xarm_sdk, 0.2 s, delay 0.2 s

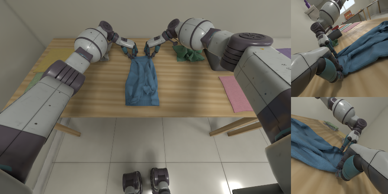R 898 -114 806, 2 22 -97, 7 97 22, 0, tips 20 42 154, 28 62 155, 5 64 155. L 900 16 805, -1 -22 -98, 6 97 -22, 0, tips 21 -46 154, 33 -61 154, 5 -60 153. Base. Head -6 60. Camera 199 -7 1382, 50 -5 -86, -11 -99 0
right.set_servo_cartesian([897.6, -113.9, 805.5, 167.1, 0.2, 175.7])
right.set_gripper_position(2)
right.move_thumb(20.4, 42.5, 154.3)
right.move_index(27.6, 62.2, 154.6)
right.move_middle(4.8, 63.9, 155.1)
left.set_servo_cartesian([899.8, 16.4, 804.5, -167.3, 0.0, 176.6])
left.set_gripper_position(0)
left.move_thumb(21.2, -46.1, 154.1)
left.move_index(33.1, -60.7, 154.3)
left.move_middle(5.4, -60.3, 152.8)
base.move(0.0, 0.0, 0.0)
head.move(-6.1, 59.8)

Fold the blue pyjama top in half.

right.set_servo_cartesian([898.9, -115.3, 801.4, 167.0, 0.2, 175.6])
right.set_gripper_position(0)
right.move_thumb(25.0, 76.3, 141.5)
right.move_index(28.9, 41.3, 146.1)
right.move_middle(6.3, 53.3, 149.8)
left.set_servo_cartesian([900.7, 16.0, 799.7, -167.1, 0.0, 176.6])
left.move_thumb(25.1, -78.6, 140.8)
left.move_index(28.5, -42.4, 145.8)
left.move_middle(6.0, -54.3, 149.8)
base.move(0.1, 0.0, 0.0)
